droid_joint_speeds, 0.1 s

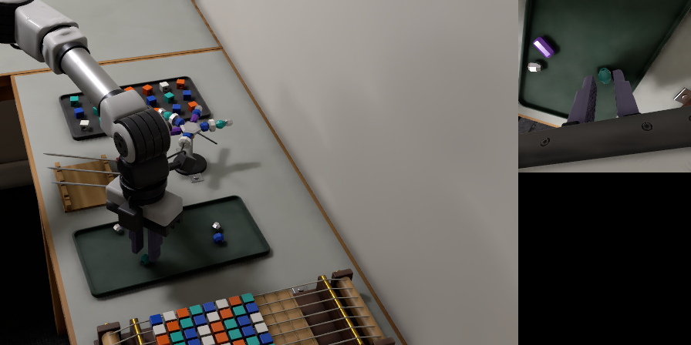R joints -39 88 98 121 96 84 -112, 624 -150 35, 0 0 -100, 49 -87 0, 22. Torso joints 637. Base. Camera 279 -969 930, 43 64 -64, 86 -50 7

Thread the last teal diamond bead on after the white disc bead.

[0.01, -0.05, 0.10, -0.03, 0.09, -0.06, 0.01, 0.80, 0.000, 0.000, 0.000, 0.00]
